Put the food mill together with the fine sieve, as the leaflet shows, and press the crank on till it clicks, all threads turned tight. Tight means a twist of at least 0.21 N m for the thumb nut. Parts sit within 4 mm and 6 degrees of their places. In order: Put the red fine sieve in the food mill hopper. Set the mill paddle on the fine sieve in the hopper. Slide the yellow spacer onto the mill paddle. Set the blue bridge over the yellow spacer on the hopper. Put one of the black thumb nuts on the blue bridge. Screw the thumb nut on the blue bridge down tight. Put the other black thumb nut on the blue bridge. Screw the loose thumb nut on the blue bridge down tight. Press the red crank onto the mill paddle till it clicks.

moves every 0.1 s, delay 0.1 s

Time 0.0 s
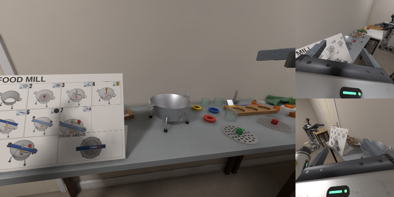C522 R553503299413507549549496587110e607571269 L425503296574508567565516426110e380570254 E507521

hold
R500499500 L500499500
R500495500e500495500 L500495500e500495500
R500490500e500490500 L500490500e500490500
R500485500e500485500 L500485500e501485500
R500481500e500481500 L500481500e500481500
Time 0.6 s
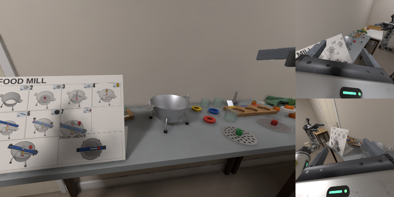C522 R553503299413507549549496587110e607571269 L425503296574508567565516426110e380570253 E507521

R500477500e501477500 L500477500e499477500
R500474500e502474501 L500474500e498474499
R500475500e501475501 L500475500e498475499
R500478500e500479501 L500478500e500478500
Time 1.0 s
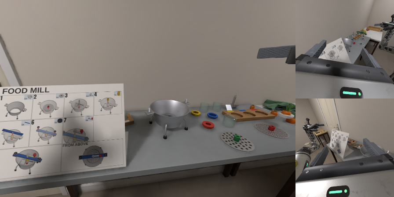C522 R553501299413507549549496587110e608569269 L425502296574508567565516426110e379569253 E507521

R500480500e500480500 L500480500e500480500
R500481500e500481500 L500481500e501482500
R500481500e500481500 L500481500e501481500
R500481500e499481500 L500481500e501481500
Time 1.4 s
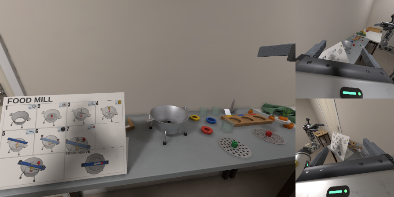C522 R553501299413507549549496587110e608569269 L425501296574508567565516426110e379568253 E507521

R500480500e500480500 L500480500e500480500
R500480500e500480500 L500480500e500480500
R500479500e500479500 L500479500e500479500
R500478500e500479500 L500478500e500479500
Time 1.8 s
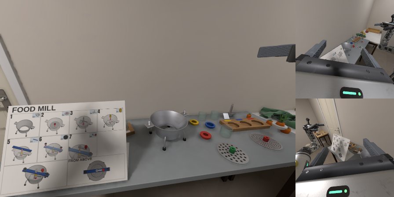C522 R553501299413507549549496587110e608569269 L425501296574508567565516426110e379569253 E507521

R500478500e500479500 L500479500e500479500
R500479500e500479500 L500479500e500479500
R500480500e500480500 L500479500e500479500
R500480500e500480500 L500480500e500480501
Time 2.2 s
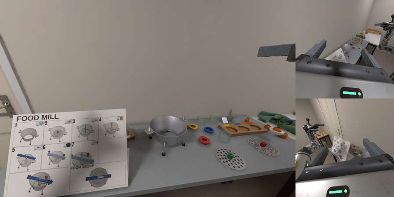C522 R553501299413507549549496587110e608569269 L425501296574508567565516426110e379569253 E507521

R500481500e500481500 L500481500e500481500
R500482500e500482499 L500482500e501482500
R500481500e500481499 L500481500e501481500
R500479500e500479500 L500479500e500479500
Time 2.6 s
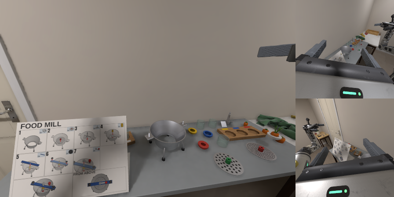C522 R553501299413507549549496587110e608568269 L425502296574508567565516426110e379568253 E507521

R500479500e500479500 L500479500e500479500
R500482500e499482499 L500482500e501482501
R500486500e498487498 L500487500e503487501
R500491500e499492499 L500491500e502492501
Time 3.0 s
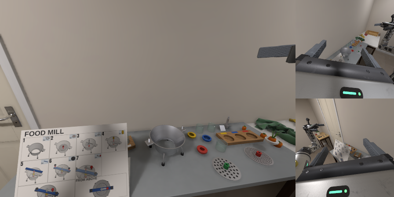C522 R553502299413507549549496587110e608570269 L425502296574508567565516426110e379569253 E507521

hold
hold
hold
B506500504
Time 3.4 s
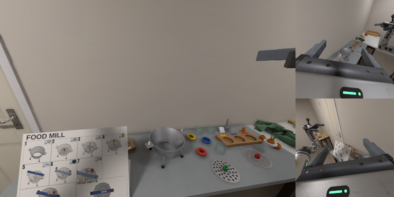C522 R553503299413507549549496587110e607571269 L425503296574508567565516426110e380570254 E507521

B518500511
B532501520
B544501527
B553501533
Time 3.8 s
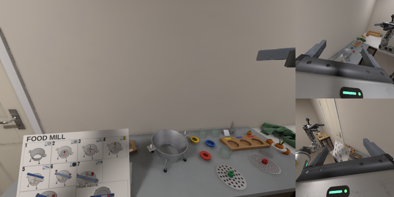C522 R553503299413507549549496587110e607571273 L425503296574508567565516426110e379570255 E507521

L500500500 B559502536
B561502538
L499500501 B560502537
B556502535
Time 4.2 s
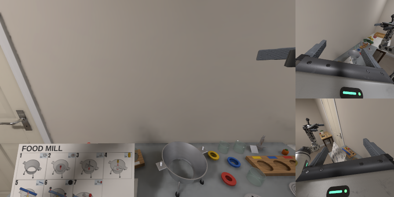C522 R553503299413507549549496587110e607571269 L425503296574508567565516426110e380570254 E506521

B548502531
B538501524
B526500516
B512500508
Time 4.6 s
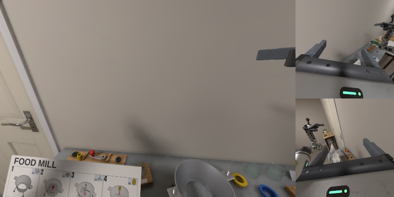C522 R553503299413507549548496587110e607570268 L425503296574508567565516426110e380570253 E507521

hold
hold
hold
hold
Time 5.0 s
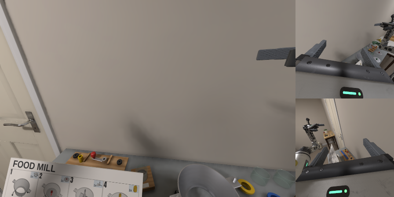C522 R553502299413507549548496587110e607571269 L425503296574508567565516426110e380570254 E507521

hold
L500500500
hold
hold
hold
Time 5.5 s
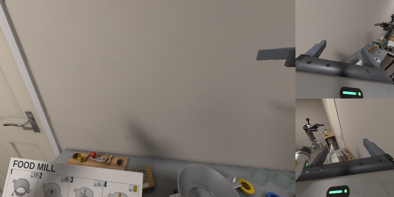C522 R553503299413507549549496587110e607571269 L425503296574508567565516426110e380570254 E507521

hold
E489506
E464521
E431541
E399560
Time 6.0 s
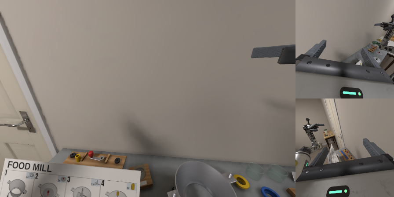C525 R547501303409507542541496591110e603569277 L420502290569508572571516431110e378569244 E502524

E376573
E367578
E374574
E396561
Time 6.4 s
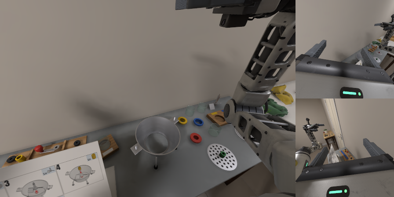C543 R503494317401507491491496599110e564562323 L398494242523508597596516476110e385562181 E472542

E430541
hold
hold
hold
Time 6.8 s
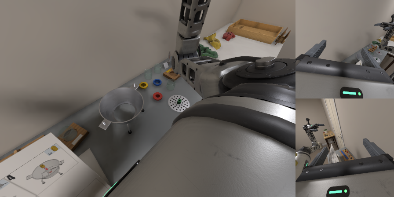C552 R476490315408507462462496592110e533558339 L398490213494508600599516504110e403558151 E455552

hold
hold
hold
R500500502500500500460
R500499513500502498460
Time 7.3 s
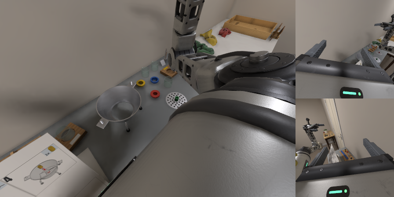C553 R475490315408507461461496592101e532558339 L399490212493508599599516506110e405558150 E454552

R500497527501505496460
R501495541501508495473
R501494551501510493500
R503493559502512491500
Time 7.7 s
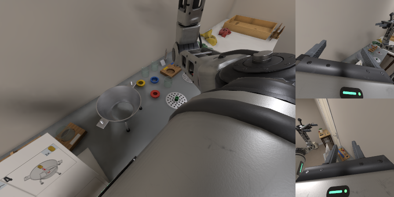C553 R475488332406515471470497595044e536551342 L399490212493508599599516506110e405558150 E454552

R505492565502514491500e512470507
R507491567501515490500e508467506
R509491567501515489500e507462505
R513491566501516489500e511460503
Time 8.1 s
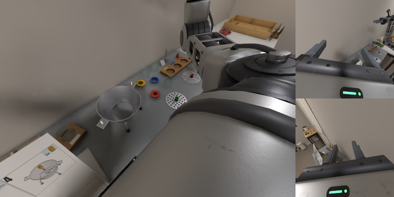C553 R478484360405530491490498599044e541536345 L399490212493508599599516506110e405558150 E454552

R519491565500518488500e514457500 Le500500500
R529492562499520487500
R538493557499521486500
R547499550498521486500
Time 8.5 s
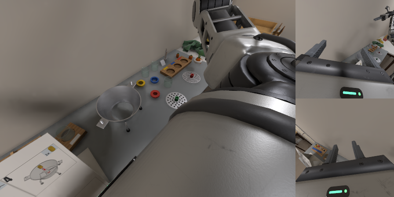C553 R487481384412545512513499599044e544522344 L399490212493508599599516506110e405558150 E454552

R553508543496522486500
R557518536495522486500
R557527529494520487500
R552537520494517489500
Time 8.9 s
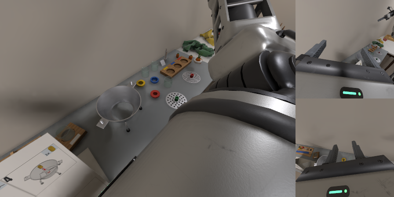C553 R514488403433565535546500589044e552510341 L399490212493508599599516506110e405558150 E454552

R547546511495514491500
R542553505495512493500
R538555501496510494500
R535555498496508495500
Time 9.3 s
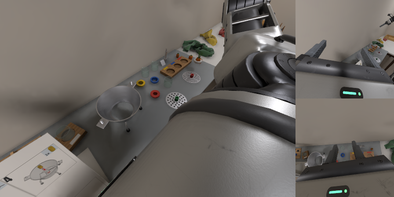C553 R531507406447574541561500580044e564521340 L399490212493508599599516506110e405558150 E454552

R533556495496507496500
R531558494496507497500e561493454
R529558493497506497500
R529559492496506497500
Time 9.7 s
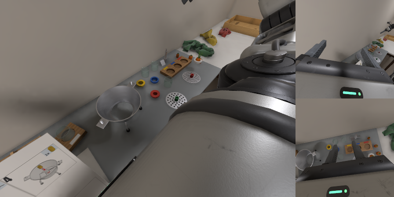C553 R545532404456579542569500572044e588526325 L399490212493508599599516506110e404558150 E454552

R528560492496506497500
R528561492497506498500
R528560492497505498500
R527559492497505498500
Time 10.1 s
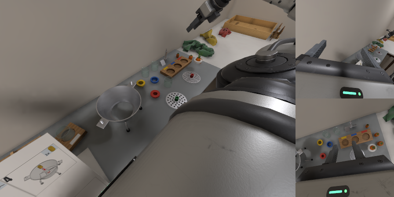C553 R557558401463583542575500566044e600519311 L399490212493508599599516506110e405558150 E454552

R527559492497505497500
R527560491497505497500e503504496
R527559491497506497500e501507501
R526559491497506498500e499509505
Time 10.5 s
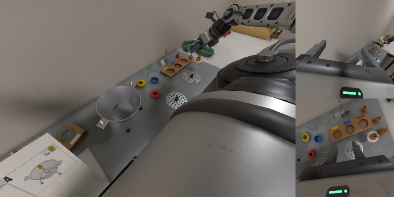C553 R569585397469586541580500560044e602518307 L399490212493508599599516506110e405558150 E454552

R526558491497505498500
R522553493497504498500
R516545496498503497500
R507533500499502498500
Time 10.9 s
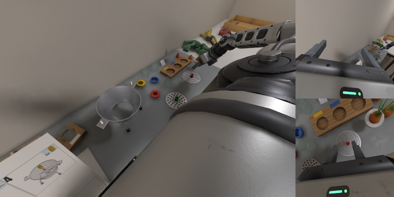C553 R579609394475589539584501554044e601523310 L399490212493508599599516506110e405558150 E454552

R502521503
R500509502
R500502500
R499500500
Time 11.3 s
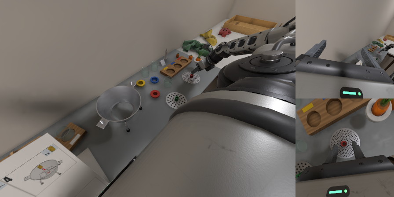C553 R580616394476589539585500553044e598526314 L399490212493508599599516506110e405558150 E454552

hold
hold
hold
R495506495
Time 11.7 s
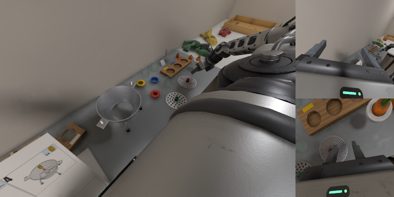C553 R580616395476589539585500553044e598526314 L399490212493508599599516506110e405558150 E454552

R490512491499500500500
R489518494
R492521499
R495520503
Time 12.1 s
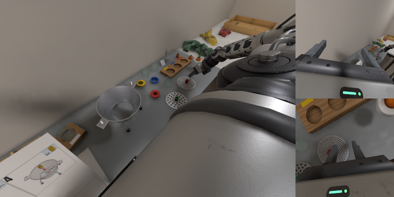C553 R576622392476589538585500553044e597527316 L399490212493508599599516506110e405558150 E454552

R497515504
R498508503
hold
hold
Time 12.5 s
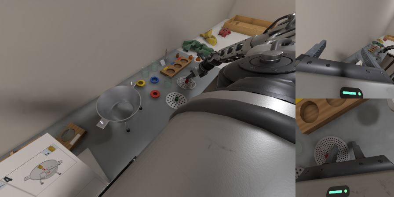C553 R575628393476589538585500553044e594530320 L399490212493508599599516506110e405558150 E454552

R501500500500500500467
hold
hold
hold
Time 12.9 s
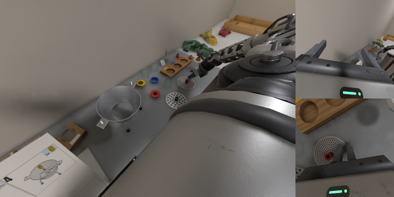C553 R575628393476589538585500553011e594530320 L399490212493508599599516506110e405558150 E454552

hold
hold
R500500500500500500533
hold
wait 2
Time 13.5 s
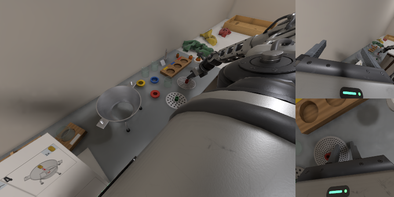C553 R575628393476589538585500553044e594530320 L399490212493508599599516506110e405558150 E454552

R500497499
R501492497
R503485495
R504478494
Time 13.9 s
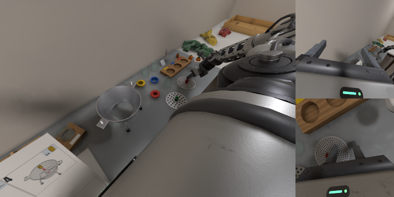C553 R575626393476589538585500553044e595529319 L399490212493508599599516506110e405558150 E454552

R504478494
R503484495e508493488
R501491498e505499493
R500496499
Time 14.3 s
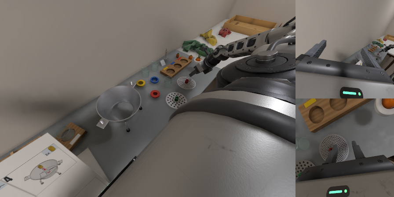C553 R577618391476589538585500553044e599525313 L399490212493508599599516506110e405558150 E454552

hold
hold
hold
hold
R496496511500507500500
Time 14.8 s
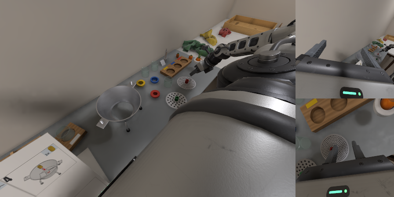C553 R577617390476589538585500553044e599524312 L399490212493508599599516506110e405557150 E454552

R492491522500516500500
R488488530500522500500
R487485535500527500500
R485484536500531500500
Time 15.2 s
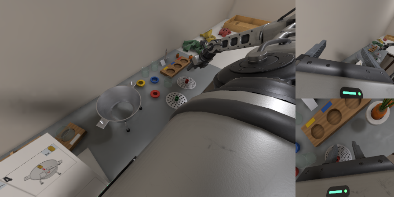C553 R572612402489589543597500525044e594525319 L399490212493508599599516506110e405557150 E454552

R485484536501534500500
R486484533501536500500
R487485528500538500500
R488488521500539500500
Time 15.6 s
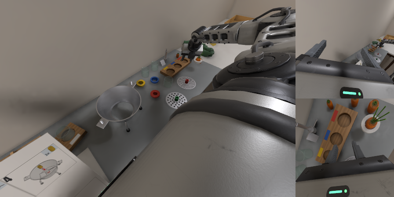C553 R566606415509589544598500480044e587531326 L399490212493508599599516506110e405557150 E454552

R489490513501539500500
R491494501501538499500
R493498490500538499500
R496504474500538500500
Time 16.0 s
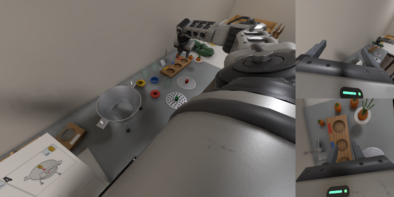C553 R561602418534589529565500424044e571540336 L399490212493508599599516506110e405557150 E454552

R499510459500537500500
R503514447500537500500
R504517440500538500500
R504519443500534500500
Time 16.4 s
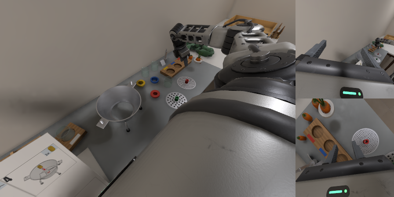C553 R562607396545589507515501401044e575540334 L399490212493508599599516506110e405557150 E454552

R504520451499529500500
R504519468499519500500
R505518485499508501500
R504512495
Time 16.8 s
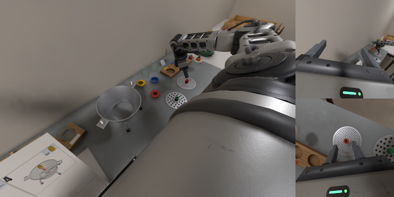C553 R563615383545589495486501401044e579539332 L399490212493508599599516506110e405557150 E454552

hold
hold
hold
hold
R502507500
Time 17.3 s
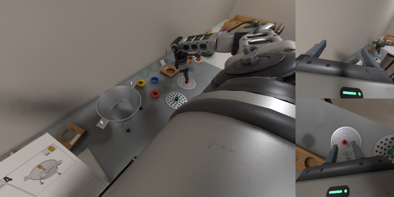C553 R564617382545589494486500401044e579539332 L399490212493508599599516506110e405557150 E454552

R504514499
R506519499
R506520499
R506518499500500499500
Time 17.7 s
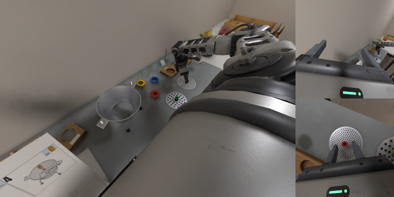C553 R566623382545589494486500401044e578541332 L399490212493508599599516506110e405557150 E454552

R505514500
R503508500
hold
hold
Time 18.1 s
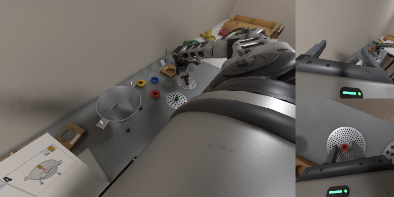C553 R568628382545589494486500401044e577543333 L399490212493508599599516506110e405557150 E454552

R500500500500500500467
hold
hold
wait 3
R500490500
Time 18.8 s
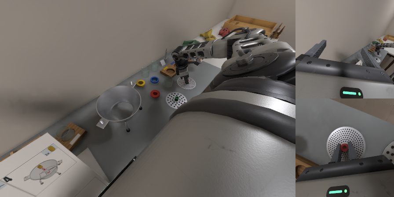C553 R568628382545589494486500401021e577543333 L399490212493508599599516506110e405557150 E454552

R499479499500499500500
R496465498500496500500
R491455495499491500500
R484448492499483500500
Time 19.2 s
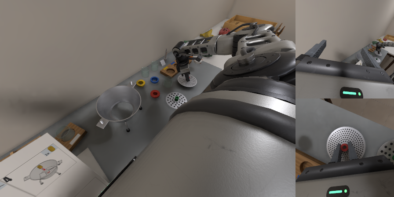C553 R566617381546589496490500400021e582537330 L399490212493508599599516506110e405557150 E454552

R479445489500476500500
R476443487500474500500
R474444487500473500500
R472445487500472500500
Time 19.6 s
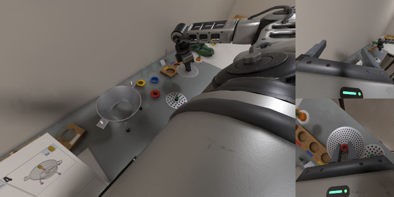C553 R557592376544589512526500403021e589528325 L399490212493508599599516506110e405557150 E454552

R471447485499470500500
R468450484499467500500
R465455483500465500500
R463463482500464500500
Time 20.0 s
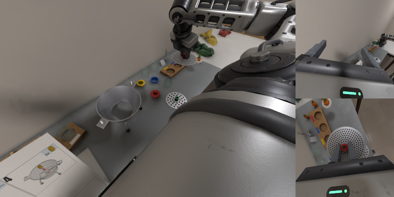C553 R544570369534589531567500426021e591525323 L399490212493508599599516506110e405557150 E454552

R462471481500464500500
R462480480500463500500
R461487480500463500500
R461493479499463500500
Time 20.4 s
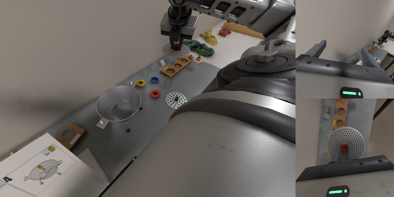C553 R529559362516589543594500466021e590526324 L399490212493508599599516506110e405557150 E454552

R461496478499463500500
R461500478500462500500
R462503477500462500500
R462507476500463500500
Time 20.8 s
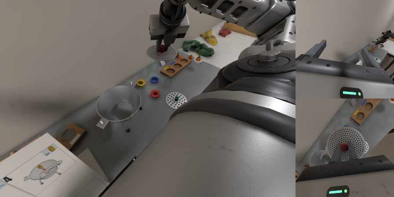C553 R510557351487589544596499529021e586528327 L399490212493508599599516506110e405557150 E454552

R462511476500463501500
R462516475499463501500
R463521474499463500500e488508510
R463527474500462500500e485509512
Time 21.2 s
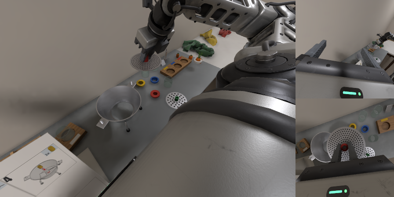C553 R494563340466589530565500576021e582531331 L399490212493508599599516506110e405558150 E454552

R464532475500463500500e482511512
R465537475500463500500e478517513
R466541475500463501500e474524511
R468543476500465501500e472527510
